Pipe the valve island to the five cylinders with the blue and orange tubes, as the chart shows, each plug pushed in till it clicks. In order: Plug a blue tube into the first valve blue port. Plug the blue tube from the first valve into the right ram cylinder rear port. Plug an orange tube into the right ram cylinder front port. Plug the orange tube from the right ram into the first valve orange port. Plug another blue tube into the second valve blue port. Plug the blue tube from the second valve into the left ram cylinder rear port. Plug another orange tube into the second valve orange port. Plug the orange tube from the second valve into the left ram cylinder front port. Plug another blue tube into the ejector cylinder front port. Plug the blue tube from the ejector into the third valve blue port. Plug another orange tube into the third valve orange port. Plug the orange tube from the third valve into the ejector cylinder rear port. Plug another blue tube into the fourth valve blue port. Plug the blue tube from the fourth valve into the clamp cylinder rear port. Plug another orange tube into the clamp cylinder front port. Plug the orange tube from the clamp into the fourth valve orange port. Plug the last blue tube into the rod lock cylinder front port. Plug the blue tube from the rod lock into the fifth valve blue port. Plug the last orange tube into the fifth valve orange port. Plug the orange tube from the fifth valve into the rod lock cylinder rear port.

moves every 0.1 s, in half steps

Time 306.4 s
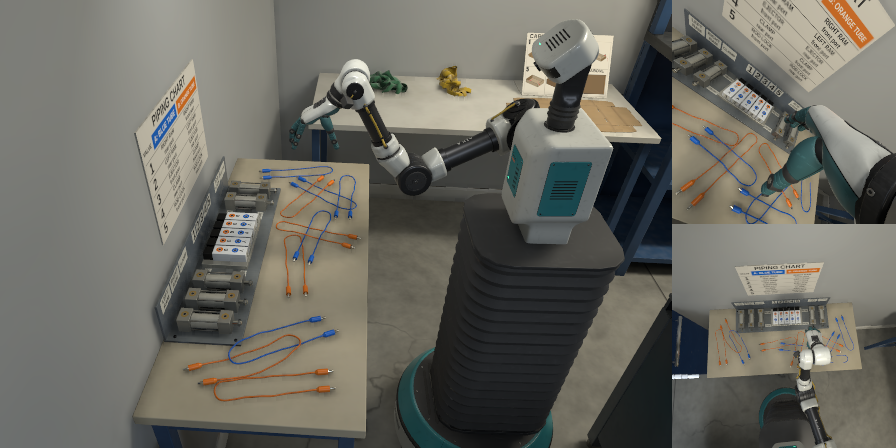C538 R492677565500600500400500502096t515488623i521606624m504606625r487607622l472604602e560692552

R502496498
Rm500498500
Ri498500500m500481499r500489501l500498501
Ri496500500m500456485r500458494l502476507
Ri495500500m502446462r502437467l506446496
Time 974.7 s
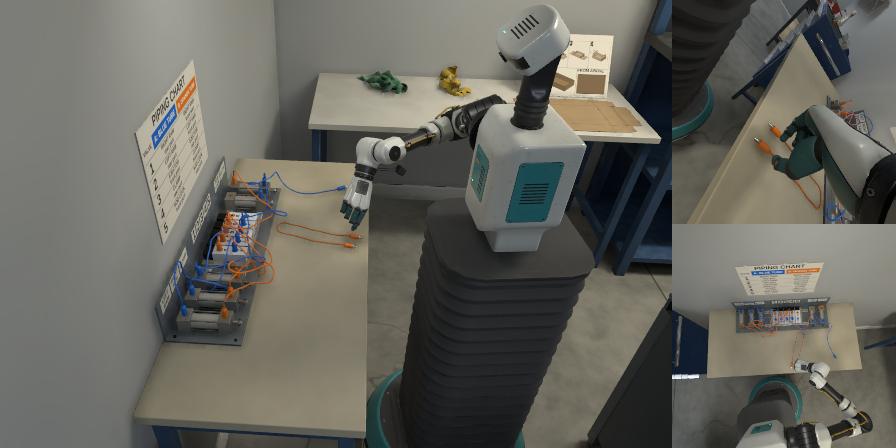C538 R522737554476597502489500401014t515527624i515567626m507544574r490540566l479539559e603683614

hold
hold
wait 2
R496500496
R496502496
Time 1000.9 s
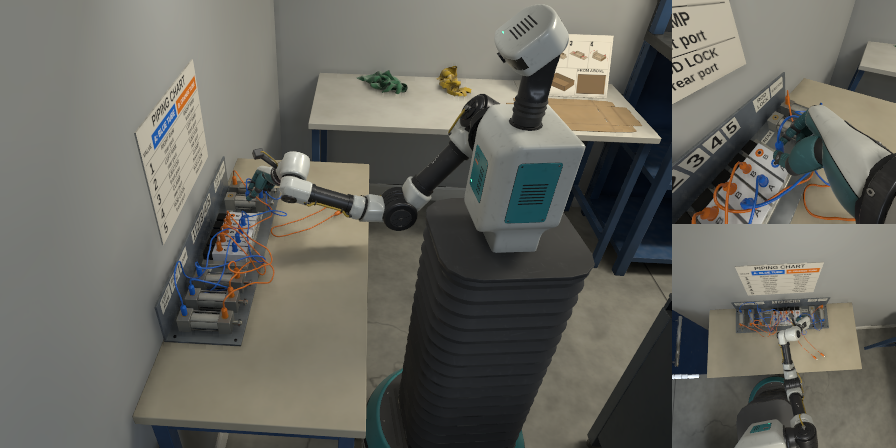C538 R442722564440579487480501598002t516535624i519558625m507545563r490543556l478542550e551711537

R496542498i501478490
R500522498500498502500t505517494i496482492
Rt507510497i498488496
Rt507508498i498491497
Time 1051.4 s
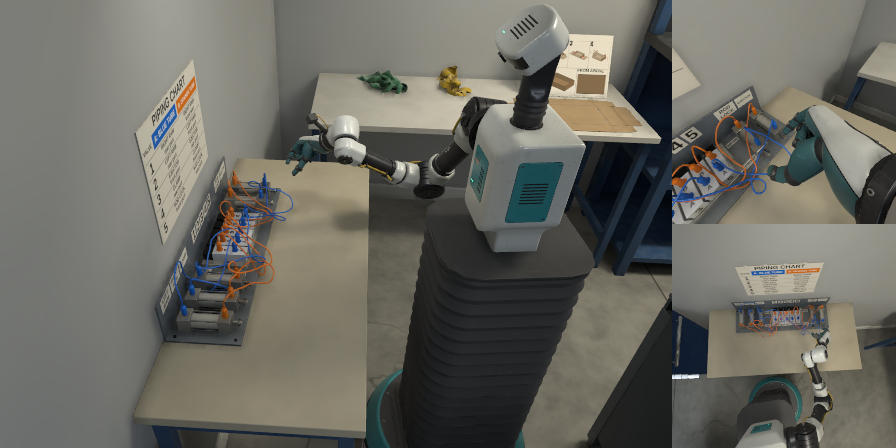C538 R473708587442577474466505594038t515511624i515583625m506544575r490540566l479540559e578714579

hold
R502496498
hold
hold
hold
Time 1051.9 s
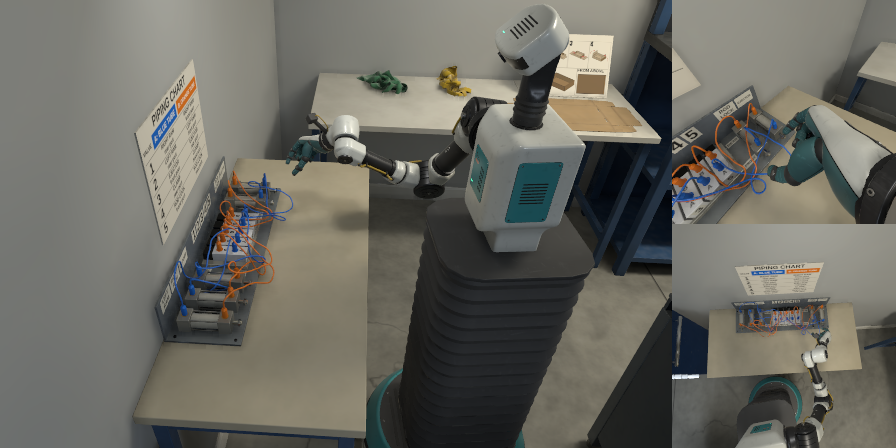C538 R473708587442577474466505594038t515511624i515583625m506544575r490540566l479540559e578714579

hold
hold
hold
hold
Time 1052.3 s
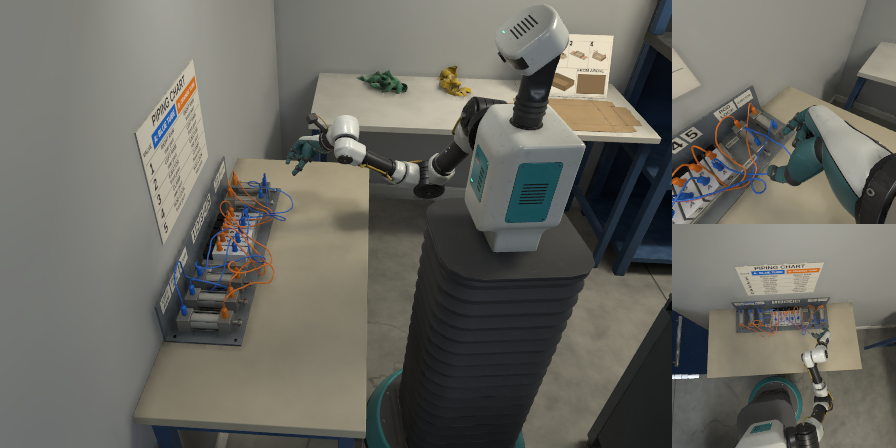C538 R473708587442577474466505594038t515511624i515583625m506544575r490540566l479540559e578714579

hold
hold
hold
hold
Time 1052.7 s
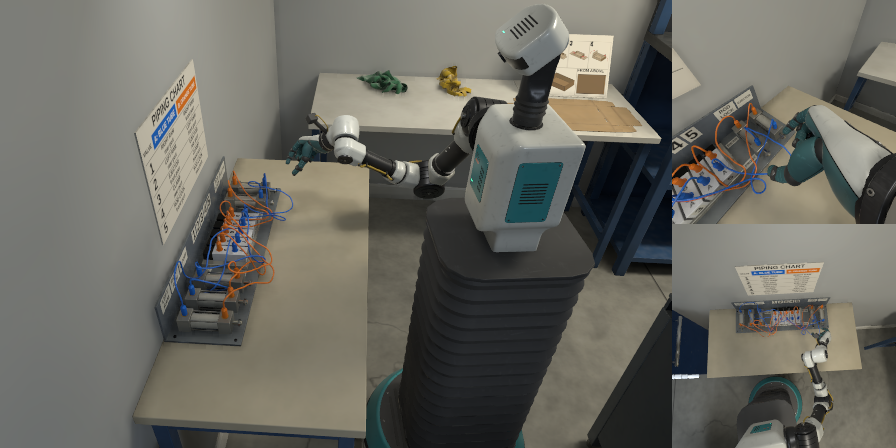C538 R473708587442577474466505594038t515511624i515583625m506544575r490540566l479540559e578714579

done
